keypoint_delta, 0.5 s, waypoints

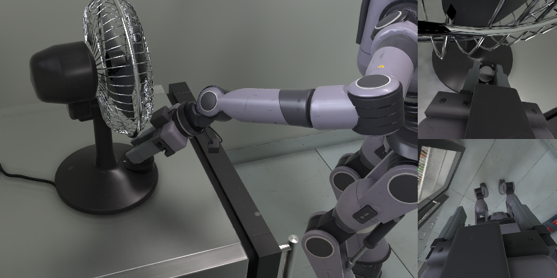R 243 555 1332, 0 100 0, 44 0 90, 94. L -116 728 877, -76 64 10, 12 0 99, 31. Camera 789, 3 62 78, 100 -4 0

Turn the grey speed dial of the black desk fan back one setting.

L500500524491500421509500483
